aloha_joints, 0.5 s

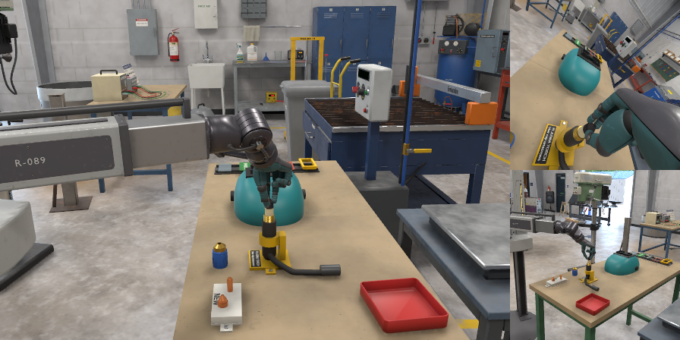R joints -32 91 121 31 -64 -56, 574 442 164, 5 5 -100, 17 98 6, 10, tips 15 35 122, 24 60 122, 6 60 123, -8 28 67, -16 30 59. Torso joints 699. Camera 731 -547 553, -18 94 -30, 98 19 -1
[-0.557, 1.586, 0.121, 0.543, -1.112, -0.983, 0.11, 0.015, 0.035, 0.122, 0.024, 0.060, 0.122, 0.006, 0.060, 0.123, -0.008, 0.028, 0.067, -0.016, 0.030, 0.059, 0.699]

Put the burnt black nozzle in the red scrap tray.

[-0.558, 1.592, 0.121, 0.541, -1.116, -0.979, 0.00, 0.015, 0.045, 0.119, 0.023, 0.056, 0.121, 0.006, 0.054, 0.121, -0.008, 0.029, 0.063, -0.016, 0.031, 0.059, 0.699]
